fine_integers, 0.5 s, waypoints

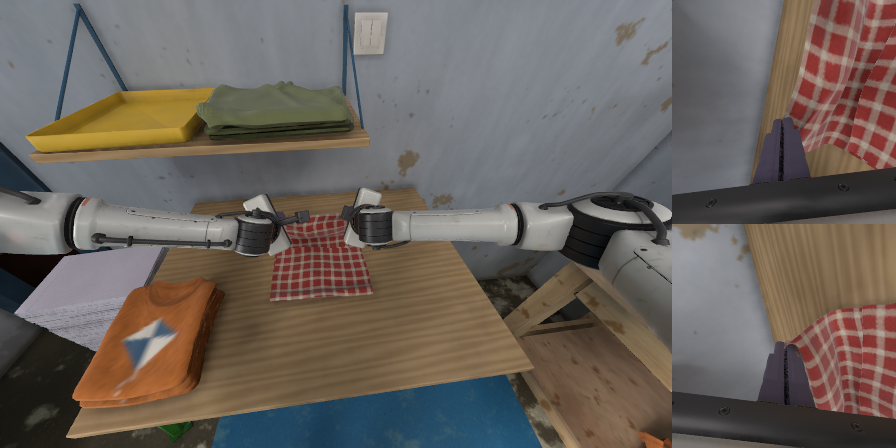R 649 -101 961, 83 3 -56, -53 36 -77, 2. L 647 103 959, 83 -2 -56, -53 -36 -77, 2. Base. Head -6 43. Camera 153 -8 1381, 73 -7 -68, -10 -100 0
64912,-10113,96119,-12848,18355,-6531,184,64715,10266,95911,-19732,13641,-10562,190,0,0,0,-989,7499

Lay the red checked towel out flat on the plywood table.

61324,-10953,97733,-16742,16448,-8360,286,61053,10712,97627,-16535,16736,-8259,177,10,0,0,-982,7499
